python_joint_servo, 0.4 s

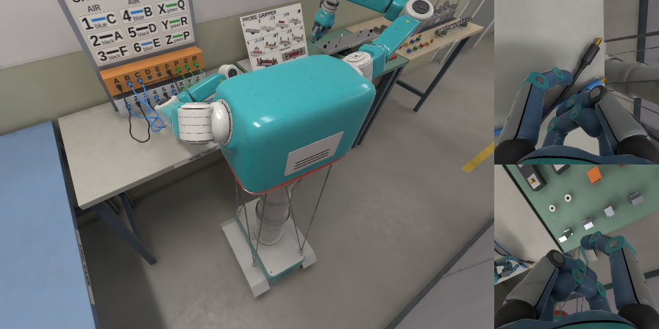R joints 80 99 -58 114 -72 88 17, 402 -403 1117, 19 7 -98, -92 -33 -21, 0, tips 0 18 95, 15 0 123, 0 -16 67, -15 0 123. L joints 60 19 -60 95 -96 82 -51, 333 -51 877, -32 -38 -87, -56 -66 50, 0, tips 0 -18 95, 15 0 123, 0 16 67, -15 0 123. Torso joints 445. Base. Camera -438 388 1597, 55 -30 -78, -46 -89 1
right.servo_j([1.395, 1.723, -1.017, 1.992, -1.253, 1.534, 0.303])
right.gripper.move(0.000)
right.move_thumb(0.000, 0.018, 0.095)
right.move_index(0.015, 0.000, 0.123)
right.move_middle(0.000, -0.016, 0.067)
right.move_ring(-0.015, 0.000, 0.123)
left.servo_j([1.045, 0.325, -1.040, 1.655, -1.672, 1.429, -0.896])
left.gripper.move(0.000)
left.move_thumb(0.000, -0.018, 0.095)
left.move_index(0.015, 0.000, 0.123)
left.move_middle(0.000, 0.016, 0.067)
left.move_ring(-0.015, 0.000, 0.123)
torso.move(0.445)
base.move(0.000, 0.000, 0.000)

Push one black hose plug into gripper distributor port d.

right.move_thumb(0.000, 0.023, 0.084)
right.move_middle(0.000, -0.016, 0.075)
left.servo_j([1.041, 0.321, -1.043, 1.659, -1.682, 1.420, -0.875])
left.move_thumb(0.000, -0.024, 0.085)
left.move_index(0.016, 0.000, 0.122)
left.move_middle(0.000, 0.017, 0.076)
left.move_ring(-0.016, 0.000, 0.122)
